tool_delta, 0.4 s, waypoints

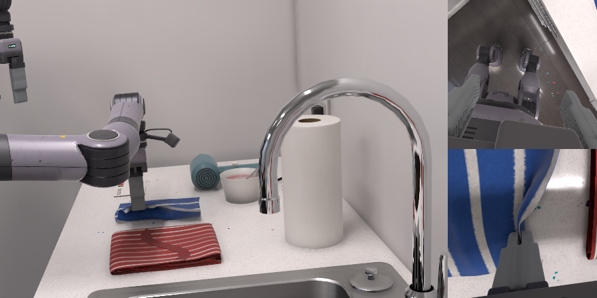R -213 427 1331, 2 99 -13, 20 -13 -97, 2. L -486 184 1403, 0 100 0, 77 0 -64, 94. Camera 465, -2 23 97, 100 7 0

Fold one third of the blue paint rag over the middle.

R500462499496501498498 L500500500
